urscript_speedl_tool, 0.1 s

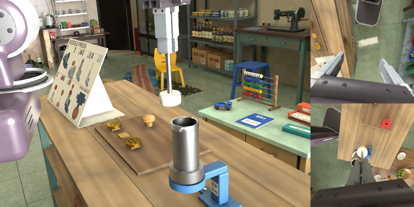R 17 103 622, 0 100 1, 61 0 79, 9. L -474 94 814, 0 100 0, -98 0 -22, 94. Base. Camera 1287, -2 33 94, 100 6 0

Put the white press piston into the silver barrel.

speedl(in_tool([-0.135, -0.105, -0.056, -0.02, -0.01, -0.67]), a=5) # right
rq_move(255) # right
speedl(in_tool([0.000, 0.000, 0.000, 0.00, 0.00, 0.00]), a=5) # left
rq_move(0) # left
set_base([0.000, 0.000, 0.00])
